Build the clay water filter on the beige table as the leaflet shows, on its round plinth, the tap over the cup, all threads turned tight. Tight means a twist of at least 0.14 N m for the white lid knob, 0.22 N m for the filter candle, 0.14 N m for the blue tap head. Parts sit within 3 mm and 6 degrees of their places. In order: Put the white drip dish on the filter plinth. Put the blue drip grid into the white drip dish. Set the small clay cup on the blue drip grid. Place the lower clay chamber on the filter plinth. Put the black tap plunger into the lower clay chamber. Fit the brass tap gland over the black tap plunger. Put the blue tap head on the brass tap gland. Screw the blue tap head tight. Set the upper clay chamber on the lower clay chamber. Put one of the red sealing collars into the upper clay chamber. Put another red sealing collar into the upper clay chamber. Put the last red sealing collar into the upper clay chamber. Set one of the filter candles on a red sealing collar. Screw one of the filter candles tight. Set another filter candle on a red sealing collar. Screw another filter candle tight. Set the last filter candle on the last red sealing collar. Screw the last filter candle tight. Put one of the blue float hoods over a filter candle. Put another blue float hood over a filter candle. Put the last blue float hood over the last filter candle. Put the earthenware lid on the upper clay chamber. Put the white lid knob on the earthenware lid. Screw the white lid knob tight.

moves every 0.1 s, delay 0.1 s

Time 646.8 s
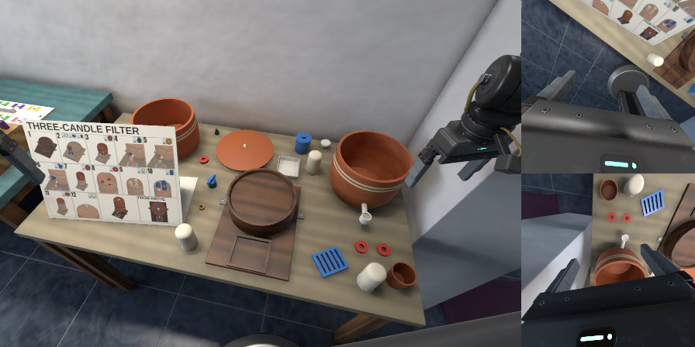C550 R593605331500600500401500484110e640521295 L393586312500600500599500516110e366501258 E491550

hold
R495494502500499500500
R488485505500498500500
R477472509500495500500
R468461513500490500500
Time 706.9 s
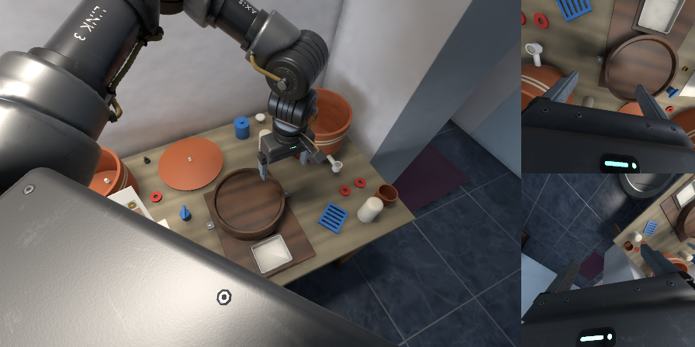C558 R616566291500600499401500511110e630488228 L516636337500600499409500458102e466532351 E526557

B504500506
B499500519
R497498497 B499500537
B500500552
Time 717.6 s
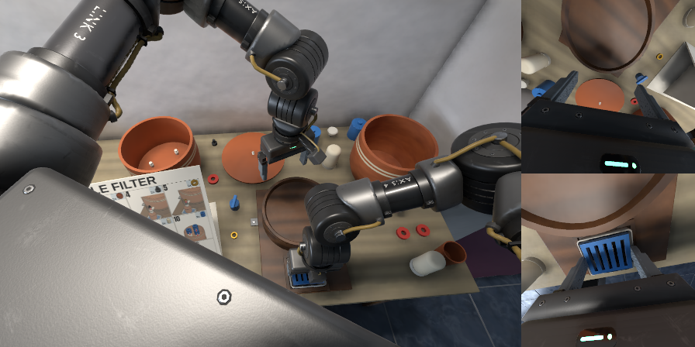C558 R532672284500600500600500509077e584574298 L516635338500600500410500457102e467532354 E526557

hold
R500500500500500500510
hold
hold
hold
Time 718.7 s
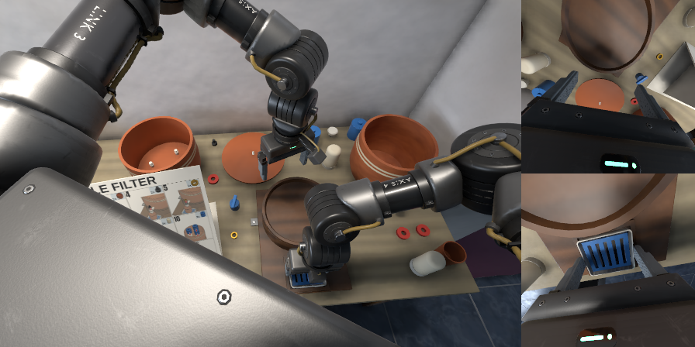C558 R532672284500600500600500509087e584574298 L516635338500600500410500457102e467532354 E526557

R527472503500502500500
R546478505500504500500
R559482507500507500500
R563485506500509501500
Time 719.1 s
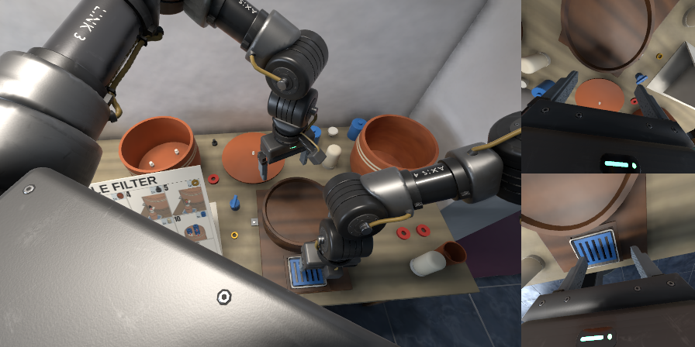C558 R542662285500600500600500506078e595565297 L517635338500600500410500457102e468532354 E526557

R564486506500510500500
R563486506500511500500e558477464
R563486507500511500500
R563486508500510500500
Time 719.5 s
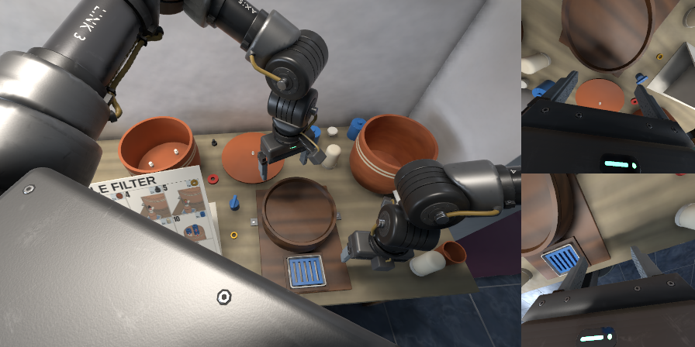C557 R566656288500600500600500492078e619557285 L516635338500600500410500457102e467532354 E526557

R564487507500510500500
R564487507500510499500
R563487507500511499500
R563486507500511500500e526485460
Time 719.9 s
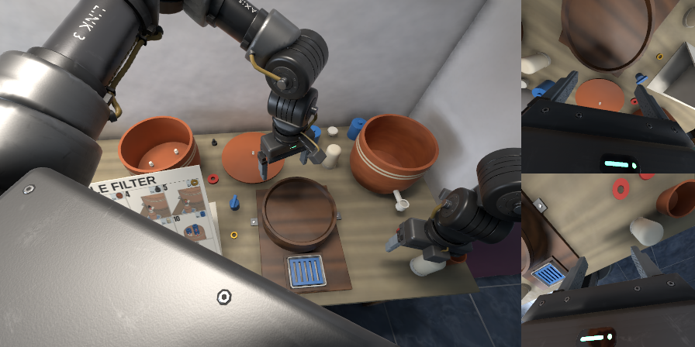C557 R592651291499600500598501478078e638549267 L516635338500600500410500457102e467532354 E526557

R564489507500511500500e523486462
R563495507500510500500e517492469
R555512506500509499500
R543530504500507499500
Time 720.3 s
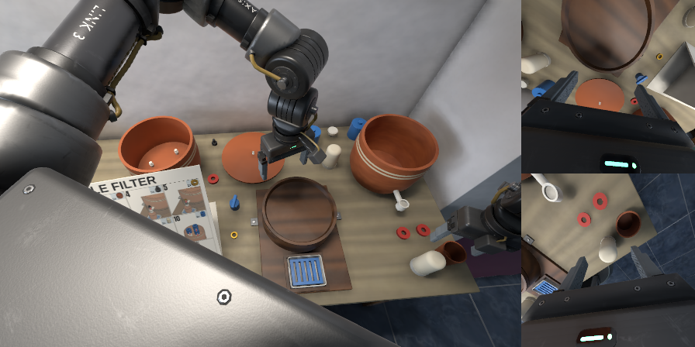C557 R617647295499600500593501464078e648545253 L517635338500600500410500457102e467532354 E526557

R524536503500504499500
R510531502500502500500
R501518500
hold
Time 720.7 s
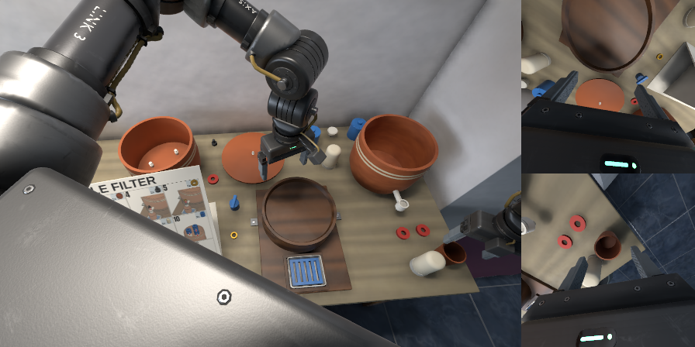C558 R629659296499600500591501458078e648552251 L516635338500600500410500457102e467532354 E526557

hold
R499500500
hold
hold
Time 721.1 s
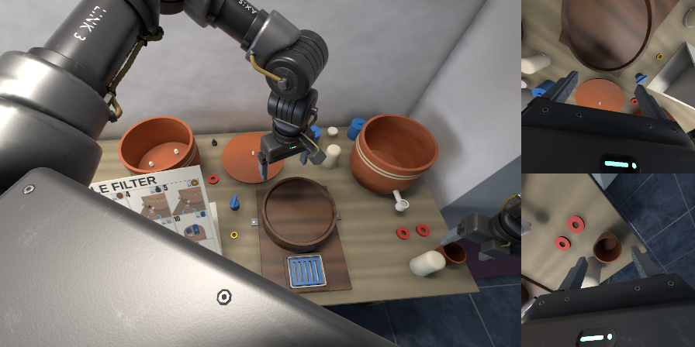C557 R629661296499600500591500458078e648554251 L516635338500600500410500457102e467532354 E526557

hold
R499507500
R498516500500500499500
R498522500e498522500
R499522501e498521500
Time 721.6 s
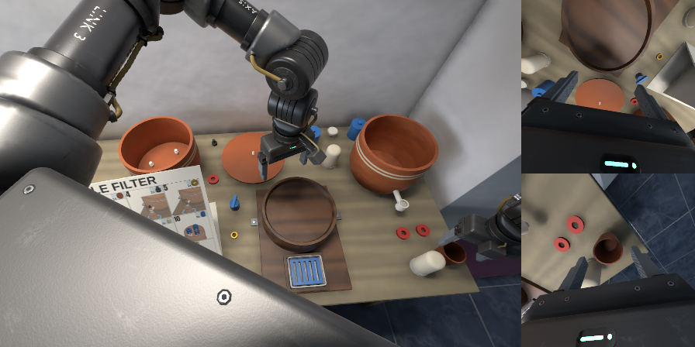C557 R629663296500600500591500458078e648556252 L517635338500600500410500457102e468533354 E526557

R500521500
R500517500
R500510500
hold
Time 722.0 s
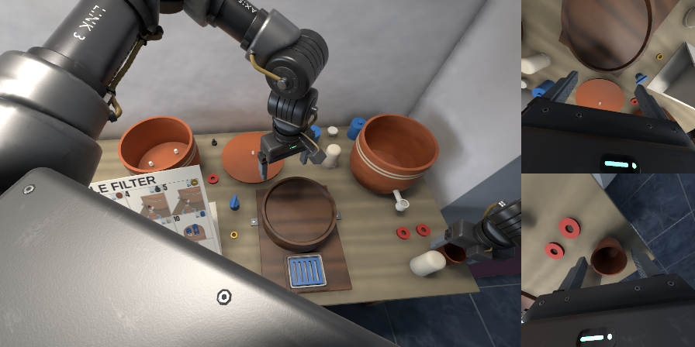C558 R628671296500600500591500458078e647563253 L516635338500600500410500457102e467532354 E526557

hold
R500500500500500500476
hold
hold
hold
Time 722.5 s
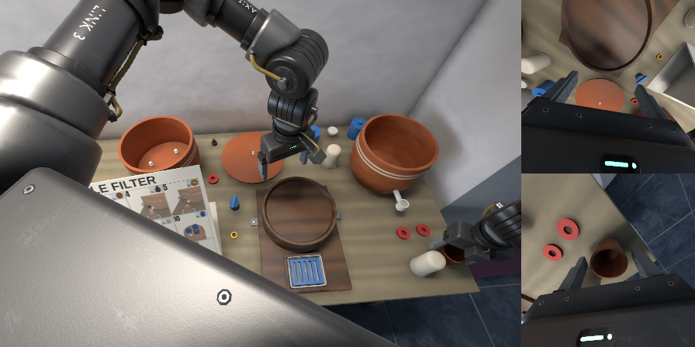C557 R628672296500600500591500458076e647563253 L516635338500600500410500457102e467532354 E526557

hold
hold
hold
R499500500500500500497
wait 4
R500495499
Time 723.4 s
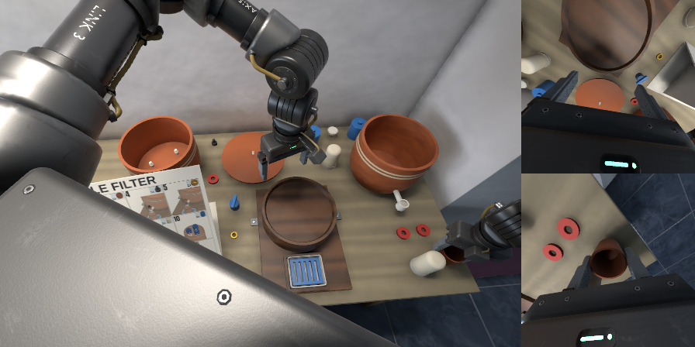C557 R628672296500600500591500458056e647563253 L516635338500600500410500457102e467532354 E526557

R500488499
R500474500
R498460499
R492448496
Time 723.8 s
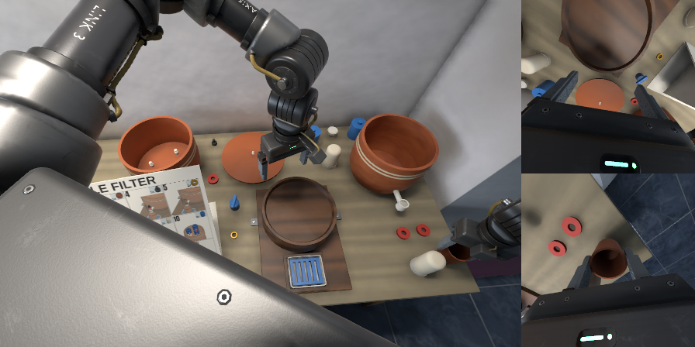C558 R628666296500600500591500458056e647560252 L516635338500600500410500457102e467532354 E526557

R486442491e507463488
R475446483e505466489
R466456476e502473493
R462475474e500487498
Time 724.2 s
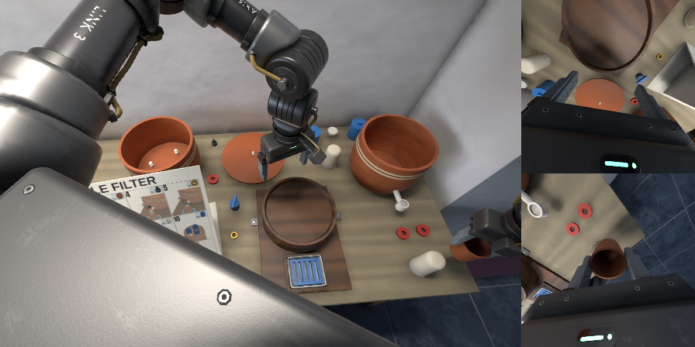C558 R621645291500600500591500458056e650547247 L516635338500600500410500457102e467533354 E526557

R463490477e498494505
R461502477
R456505478
R447508480
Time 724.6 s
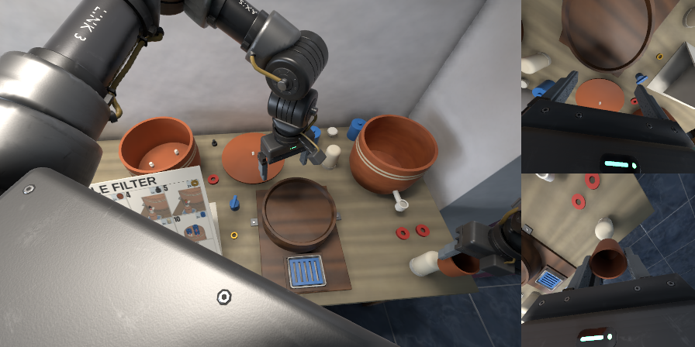C557 R606641282501600500591500458056e649544249 L516636338500600500410500457102e467533354 E526557

R440508485
R435508491e459512561
R434508498e449511566
R434508501e440511563
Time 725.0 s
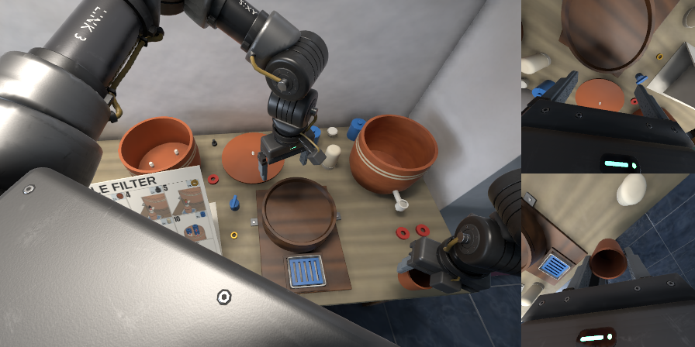C557 R582644276501600500591499458056e639549267 L516635338500600500410500457102e467533354 E526557

R434508503e434510558
R435508505e426501552
R436508509e425499543
R441507512e434501532
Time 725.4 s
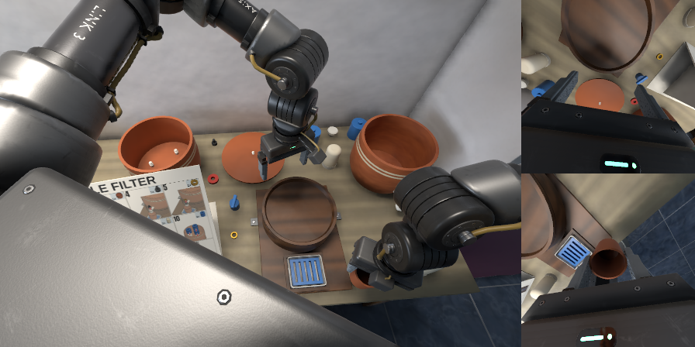C558 R556647278501600500591499458056e612551290 L516635338500600500410500457102e467532354 E526557

R447507514
R456509514
R466513512
R478519508
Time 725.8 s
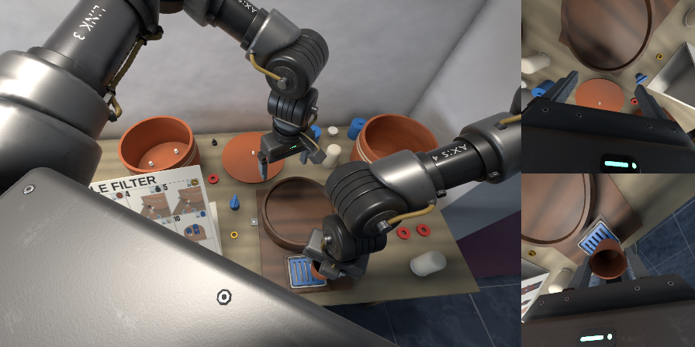C558 R536651283501600500591499458056e589553300 L517635338500600500410500457102e468532354 E526557

R488522504
R496516502
R499507500
hold
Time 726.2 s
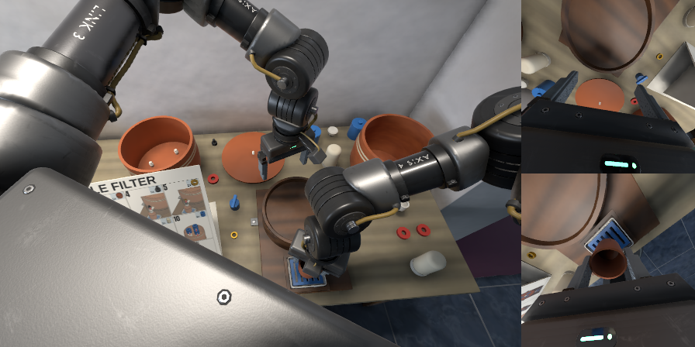C558 R532658284500600500591499458056e583561301 L516635338500600500410500457102e467532354 E526557

hold
hold
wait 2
R501506500
R501512500
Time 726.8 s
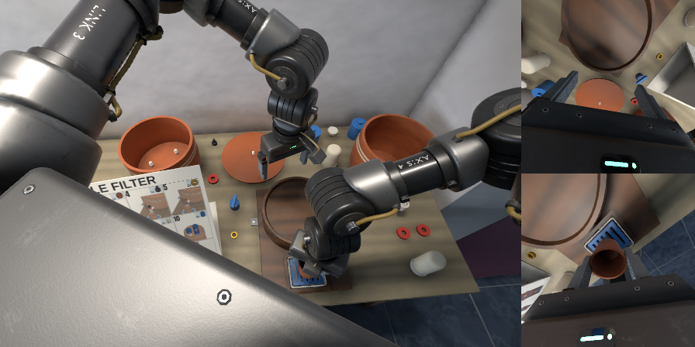C558 R532658284500600500591500458056e583561301 L516635338500600500410500457102e467532354 E526557

R501515500
R501514500
R501511500
R500508500
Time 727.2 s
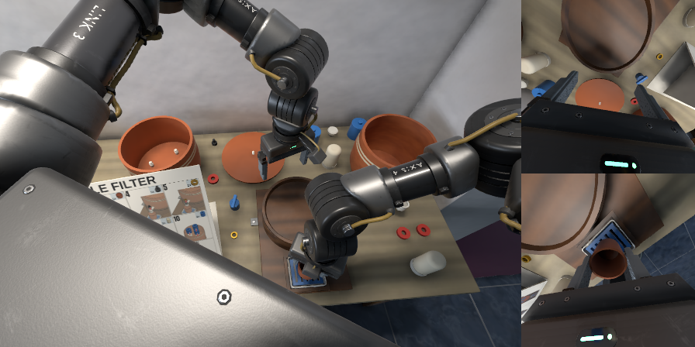C558 R532663284500600500591500458056e583565300 L516635338500600500410500457102e467532354 E526557

R500504500
hold
hold
R500500499500500500515
hold
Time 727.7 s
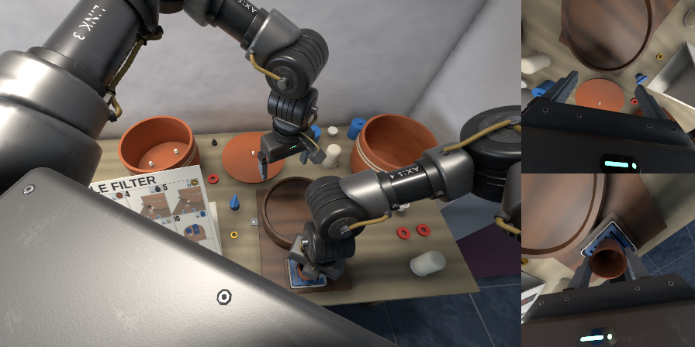C558 R532665285500600500591500458056e583567300 L516635338500600500410500457102e467532354 E526557

hold
hold
hold
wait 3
R500489500 L492500509
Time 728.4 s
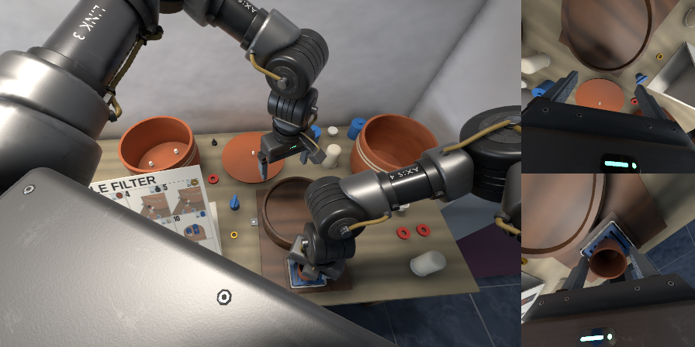C558 R532665284500600500591500458071e583567300 L516635338500600500410500457102e467532354 E526557

R500477501 L483500520
R502462503500502500500 L471500534
R506454506500504500472e507455502 L464500542
R517452514501509500500e521452497 L460500547e473500502
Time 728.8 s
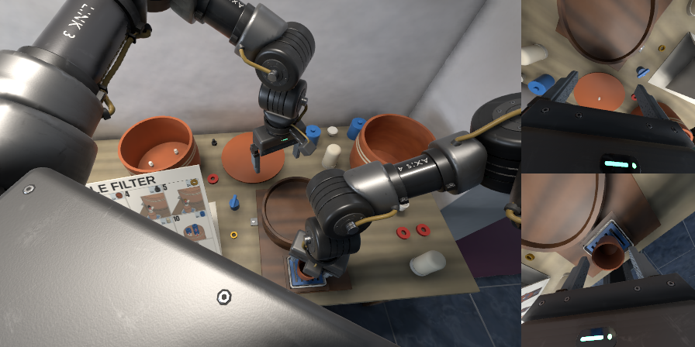C557 R532657285500600500590500457071e584561301 L510635345500600500410500457102e460532356 E526557

R529457523501515500500 L459500548e460497502
R541469531501520500500 L460500548501500500500e456506502
R547483536501521500500 L462501544e460512501
R550490540501522501500 L469500537
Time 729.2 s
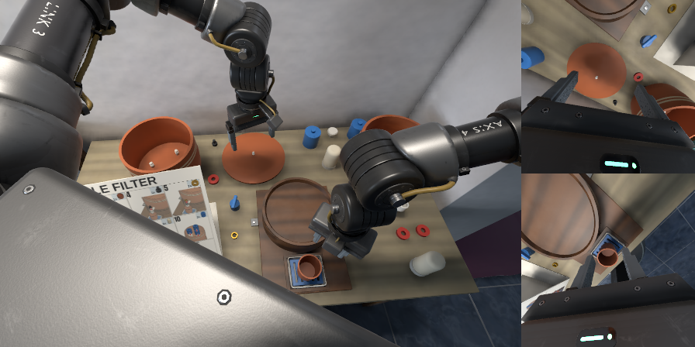C557 R543641293500600501581501441043e596545298 L494636364500600500410500457102e443533357 E526557

R551495540502522501500 L478500526
R551495540502522501500 L489499513
R552495540502523500500
R551495540502523501500e522497484
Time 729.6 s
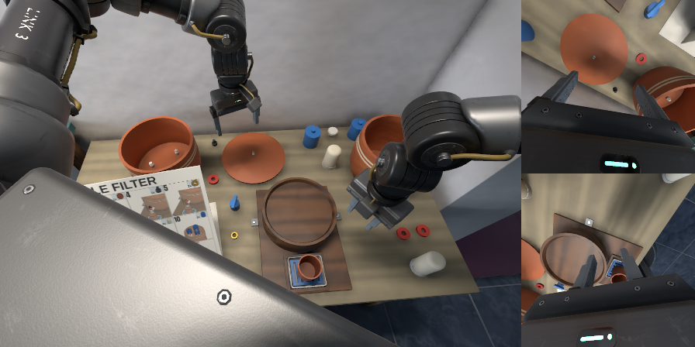C558 R562638309500600503559503420043e614542289 L485636375500600500410500457102e435535356 E526557

R550496540502522501500e517497487
R550496540502522501500
R550495539502522501500
R550495539502520501500
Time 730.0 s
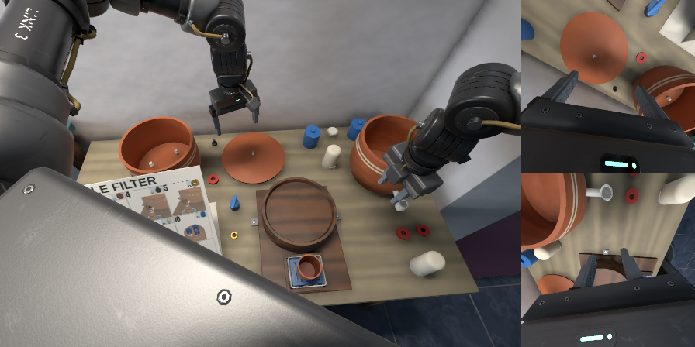C558 R582636325499600505532505405043e622541283 L484636375500600500410500457102e435535356 E526557

R546495537501516501500
R537497529501510500500 L500500500
R526498521501505500500
R513499511
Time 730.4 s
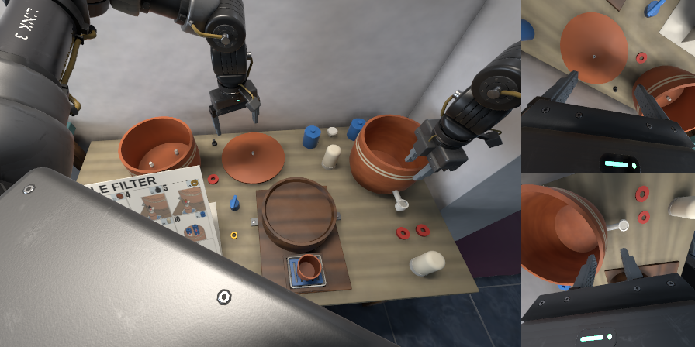C558 R600635340499600507509507401043e622542283 L484636375500600500410500457102e435535357 E526557

hold
R500499500
hold
hold
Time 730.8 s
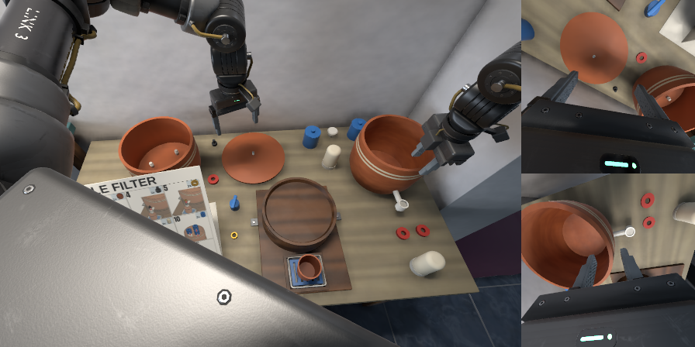C557 R604634343499600507508507401043e621542283 L484636375500600500410500457102e435535357 E526557

hold
hold
R499510500
R498520501
R498527500
